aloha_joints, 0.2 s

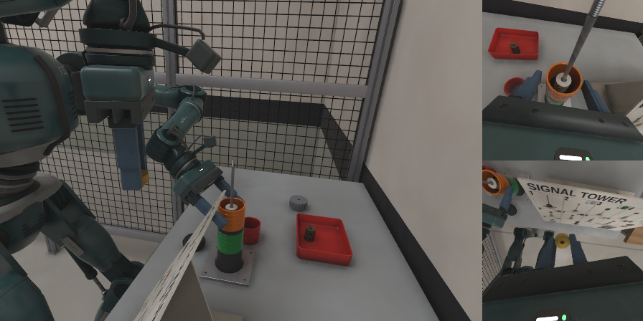R joints 111 45 -89 88 105 -106 -157, 484 -245 1084, 0 1 -100, 37 -93 -1, 27. L joints 83 18 -99 102 25 -71 -92, 555 -24 907, 80 -18 -58, -22 -98 0, 78. Torso joints 346. Base. Camera 657 -506 1217, -16 92 -36, 98 19 5
[1.445, 0.315, -1.729, 1.789, 0.436, -1.239, -1.607, 0.71, 1.937, 0.788, -1.557, 1.532, 1.832, -1.850, -2.734, 0.24, 0.346, 0.000, 0.000, 0.000]

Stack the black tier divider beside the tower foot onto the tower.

[1.462, 0.342, -1.733, 1.886, 0.438, -1.300, -1.575, 0.71, 1.935, 0.789, -1.558, 1.536, 1.831, -1.846, -2.733, 0.00, 0.348, 0.000, 0.000, 0.000]
